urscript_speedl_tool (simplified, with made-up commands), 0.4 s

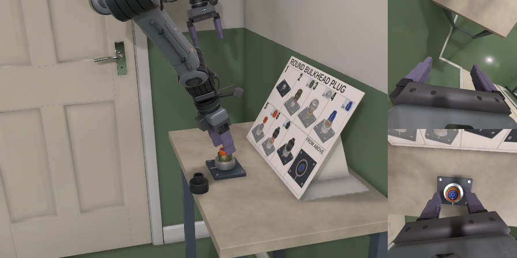R 62 506 1158, 29 95 14, 44 0 -90, 58. L 40 306 1696, 21 98 -7, -88 16 -44, 94. Base. Camera 584, -2 37 93, 100 4 0

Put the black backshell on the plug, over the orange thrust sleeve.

right: speedl(in_tool([-0.113, 0.077, -0.083, -0.01, -0.40, 0.08]), a=5)
right: rq_move(58)
left: speedl(in_tool([0.000, 0.000, 0.000, 0.00, 0.00, 0.00]), a=5)
left: rq_move(0)
set_base([0.000, 0.000, 0.000])
